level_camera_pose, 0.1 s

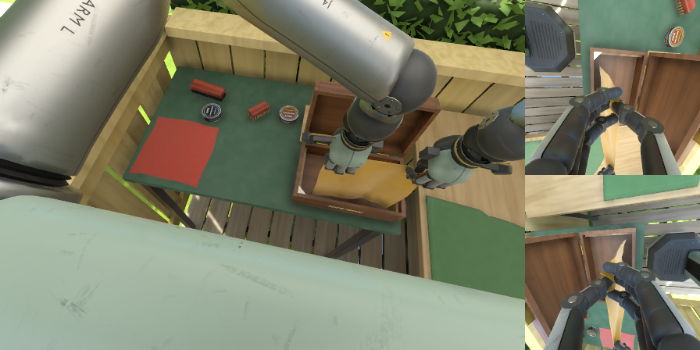R 365 528 264, 5 97 22, -20 23 -95, 0, tips 0 -7 146, 23 -4 144, 0 9 149, -23 -3 145. L 179 529 299, 6 97 22, 20 -23 95, 0, tips 0 8 146, 23 4 143, 0 -9 149, -23 4 144. Base. Head 12 64. Camera 794, 0 90 44, 100 0 0
R591632316505597522480523405000t500500500i500500500m500500500r500500500 L545632325506597522520477595000t500500500i500500500m500500500r500500500 B500500500 E500500

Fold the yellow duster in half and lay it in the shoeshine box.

R592640321506596526481527406000t500515493m500487495r500499499 L546641329506596526520474594000t500485493m500514495r500501499 E501500
